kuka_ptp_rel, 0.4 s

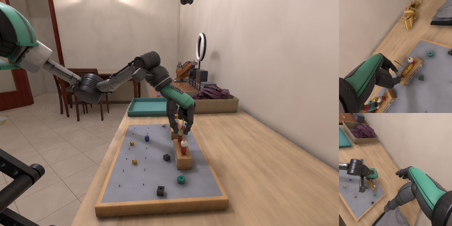R joints 109 19 -59 79 -105 93 -153, 552 4 426, 0 0 -100, 86 52 0, 96, tips 15 -12 123, 21 106 124, 4 106 125, -13 107 122, -28 104 102. L joints 51 27 -36 95 32 -79 21, 606 121 105, 2 0 -100, -97 26 -2, 5, tips 15 -33 124, 15 -61 126, 6 -45 63, -10 -43 56, -22 -42 51. Torso joints 228. Camera 576 -359 319, -1 95 -32, 100 1 1

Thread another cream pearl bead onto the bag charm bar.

L: PTP_REL {A1 -0.14, A2 -0.04, A3 -0.08, A4 -0.01, A5 -0.13, A6 0.15, A7 0.06}
L: GRIP(2.3)
L: SET_thumb({thumb_x -0.8, thumb_y 8.2, thumb_z 2.4})
L: SET_index({index_x -0.9, index_y -9.0, index_z 2.8})
